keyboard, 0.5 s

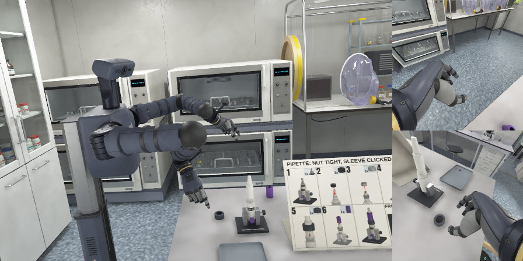R -6 568 1050, 39 92 4, 11 0 -99, 36, tips 15 11 124, 15 81 126, 7 43 74, -10 41 66, -21 39 59. L 174 411 1413, 54 82 -19, -33 0 -94, 32, tips 15 -14 125, 15 -79 126, 6 -44 74, -9 -41 66, -21 -39 59. Base. Camera 1554, -2 25 97, 100 8 0

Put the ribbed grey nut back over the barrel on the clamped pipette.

R> a9 f7 w6 j1
